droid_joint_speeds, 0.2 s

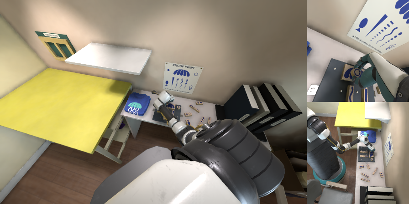R joints 11 18 72 -17 -67 69, 451 -465 75, 0 0 -100, 41 -91 0, 23, tips 15 27 124, 24 65 125, 6 66 125, -10 43 56, -22 41 51. Torso joints 410. Base. Head -34 52. Camera 57 -47 806, 51 -35 -79, -57 -82 0

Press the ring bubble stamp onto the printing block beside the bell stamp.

[0.53, -0.31, -0.66, -0.33, 0.20, -0.05, 0.91, 0.000, 0.000, 0.000, 0.000, 0.000, 0.000, 0.000, 0.000, 0.000, 0.000, 0.000, 0.000, 0.000, 0.000, 0.000, 0.000, 0.000, 0.000, 0.00, 0.00, 0.00]
